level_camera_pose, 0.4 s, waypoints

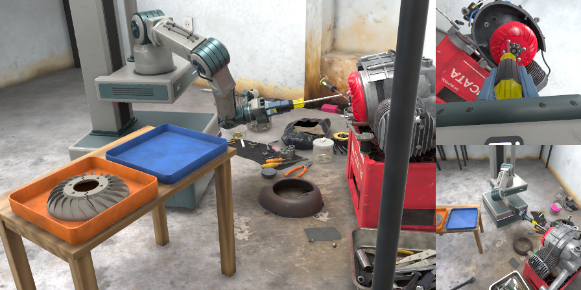R 215 585 1584, 97 -18 -13, -22 -78 -59, 31. Base. Camera 952, -2 42 91, 100 6 0
R554646646597482487478422441031 B500500500

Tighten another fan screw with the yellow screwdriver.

R554646647598482488478423441021
